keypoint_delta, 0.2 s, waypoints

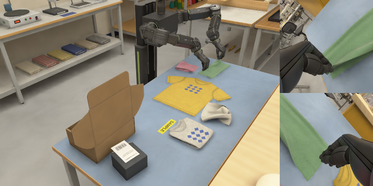R 430 836 1578, -2 100 1, 83 2 -56, 0, tips 12 40 104, 19 42 106, 4 40 105, -11 41 102, -23 42 92. L 584 835 1741, -1 100 1, -71 -2 71, 0, tips 12 -32 106, 14 -43 105, 4 -42 106, -11 -38 102, -23 -40 91. Base. Camera 882, -2 55 84, 100 4 0

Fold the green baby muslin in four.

R505488495498499502506499497t500497501i498499500m500502501r500501500l500501500 L504487496503500498503499498t503476490i502512495m499506497r500500500
